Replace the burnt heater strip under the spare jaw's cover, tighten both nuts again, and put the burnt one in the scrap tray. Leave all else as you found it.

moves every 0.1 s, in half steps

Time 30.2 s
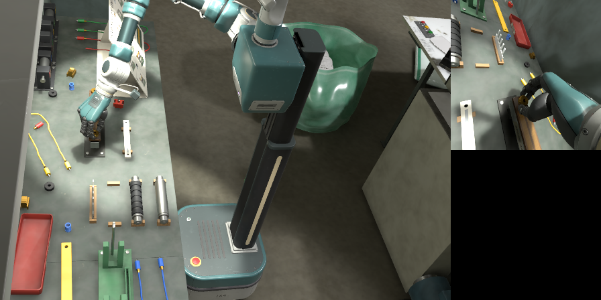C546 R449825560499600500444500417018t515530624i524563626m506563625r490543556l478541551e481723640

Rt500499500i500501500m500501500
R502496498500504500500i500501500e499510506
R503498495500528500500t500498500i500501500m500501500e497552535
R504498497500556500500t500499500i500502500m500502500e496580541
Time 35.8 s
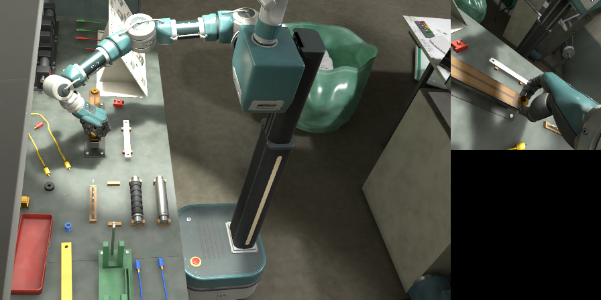C546 R449826560500600499600500510018t516530624i524563625m506563625r490542557l478541551e478758610

R502496500502380502500
R502496500502380502500
R502496500502380502500
R502496502502380502500
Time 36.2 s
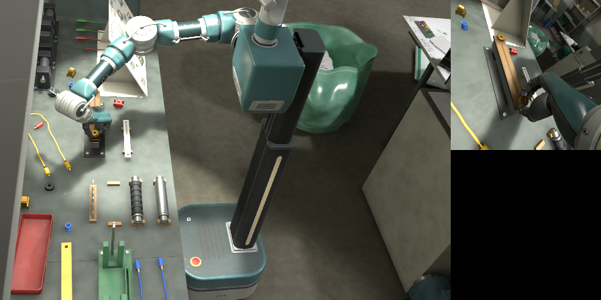C546 R449826560500600499551500586018t515530624i524562625m506563625r490542556l478542551e479753601

R502496502500380502500
R500496502500380500500e491448522
R500496502500382500500
R500496500502382500500
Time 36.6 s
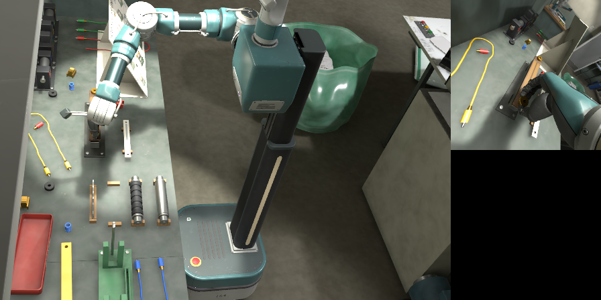C546 R449826560500600499480501598018t515530624i524562625m506563625r490542556l478542551e478744605

R502496500502382500500e493464558
R502496500500382498500e493490580
R500496500500382498500e495500598
R500496502498382500500
